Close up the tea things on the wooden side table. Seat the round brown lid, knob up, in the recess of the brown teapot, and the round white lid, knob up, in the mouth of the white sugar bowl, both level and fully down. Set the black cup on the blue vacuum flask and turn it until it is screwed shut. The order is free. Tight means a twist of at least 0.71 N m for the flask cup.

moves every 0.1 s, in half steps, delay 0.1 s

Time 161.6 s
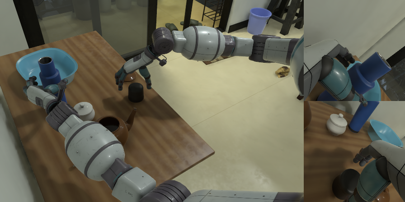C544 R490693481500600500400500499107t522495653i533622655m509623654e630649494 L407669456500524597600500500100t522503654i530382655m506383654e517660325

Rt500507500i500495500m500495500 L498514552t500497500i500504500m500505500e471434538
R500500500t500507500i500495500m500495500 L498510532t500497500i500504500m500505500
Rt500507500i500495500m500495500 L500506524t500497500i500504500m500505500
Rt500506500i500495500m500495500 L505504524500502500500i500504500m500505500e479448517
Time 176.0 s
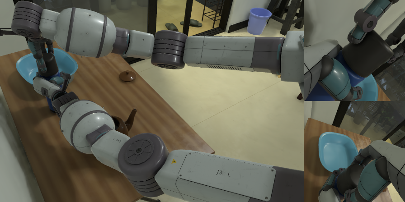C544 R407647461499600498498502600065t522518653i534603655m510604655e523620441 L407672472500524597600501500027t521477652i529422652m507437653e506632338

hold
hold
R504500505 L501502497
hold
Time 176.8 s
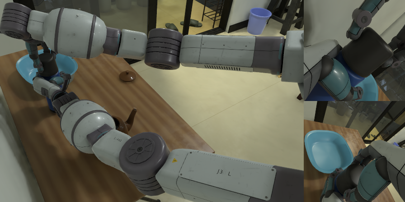C544 R407647461499600499514501599065t523518653i534603655m510603655e517614433 L406672472499524597600502500026t521477652i529423652m506438652e507632339

hold
hold
hold
R498502501500500500500
hold
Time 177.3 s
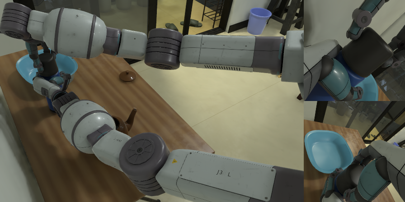C544 R407647461499600499514501599065t523518653i534603655m510604655e517614433 L406672472499524597600502500026t521477652i529423652m506438652e507633339

hold
hold
R500502500500500500500
hold
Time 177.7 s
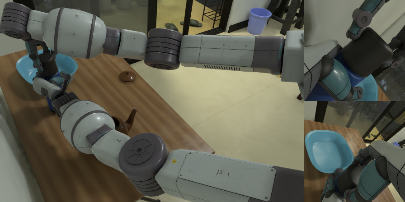C544 R407647461498600499515502599065t523518653i534603655m509604655e517614432 L406672472499524597600501500026t521477652i529423652m506437653e506633338

hold
hold
hold
R502500504501498497500t500514499i499493500m500493499 L503504496
R504500505503496496500t501500500i501500500m500499500 L504504494
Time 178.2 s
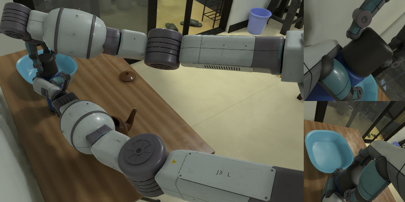C544 R407647461498600498515502599065t522518653i534603655m509604655e517614432 L407672472500524597600502500027t521477652i529423652m506437653e506633338

R504498505504494498500t500499500i500501500m500501500 L506504495e509540482
R502498504502488499500 L505504491e515548484
R501500502500456500500t500502500i500502500m500502500 L502504490e513536490
R500502500499422498500t501502500i500502500m500502500 Le506516493
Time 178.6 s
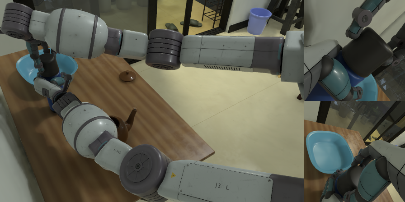C544 R407646461499600500502500600071t522513653i534604655m509604655e520618437 L408672471500524597600502499027t521477651i529423652m506437653e508640335

R504504505499398498500t500499500i500505500m500505500
R504504505497388499500i500503500m500503500 L498504496
R504504503498384501500i500501500m500501500e578538598
R501502502496382502500t497502500i500498500m500499500
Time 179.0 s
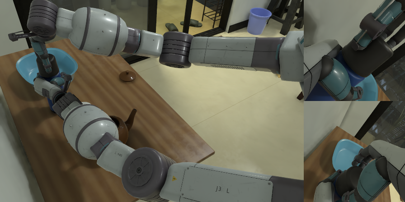C544 R407647461501600500442500582077t524510653i534608655m509608655e530627451 L408672471500524597600501500027t521477652i529423652m506437653e509640335

R501502502496388502500
R501500502496394502500t497503499m500499500
R501502502496400502500t498500500i500499500m500497500 L498504496
R500500504496406502500i500496500m500495500e503470521
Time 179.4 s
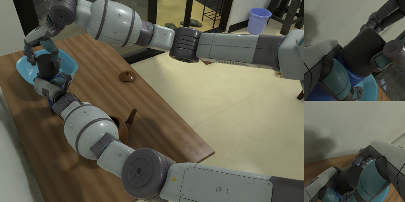C544 R408647461500600501402500520075t523511653i534606655m509607655e541629464 L408672471500524597600501500027t522477652i529423652m506437653e509641335

R499500503496410500500m500495500
R498500501496434502500i500496500m500495500
Ri500501500m500495500
R499500498498494501500m500494500
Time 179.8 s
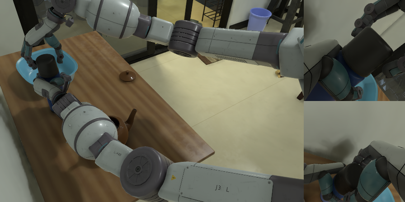C544 R408647461499600500406499467072t521510653i534603655m509601655e539623465 L407672470500523597600501500027t522477652i529423652m506437653e508640335

R500500500500504500500t500504500i500498500m500498499 L500504500
Rt501513499i499493499m500495498 L500504500
R500502500500504500500t501523498i499488499m500490497
R500502500499528498500t501526497i499487499m500487497e505526491
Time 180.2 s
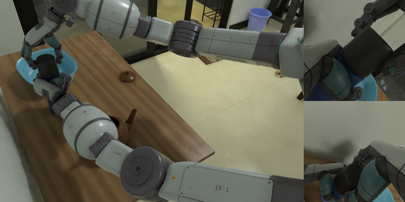C544 R408647461499600500405499469066t521515653i534602655m509600654e540624465 L407672470500523597600501500026t522477652i529423652m506437653e508640335

R500502500499564498500t502524497e509546487 Le504508498
R499502498500590500500t502527496i499485498m499484497
R500502500503598501500
R498500501503588501500t502528496
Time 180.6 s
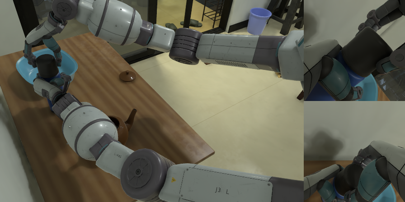C544 R408647461500600499402500521064t521514653i534599654m509597654e541631463 L408672470500523597600501500026t521477651i529422652m506437653e508640334

R496500502503564501500t503529496m500487497
R496500502503544501500
R496500502503534501500
R496500502503532501500i499490499
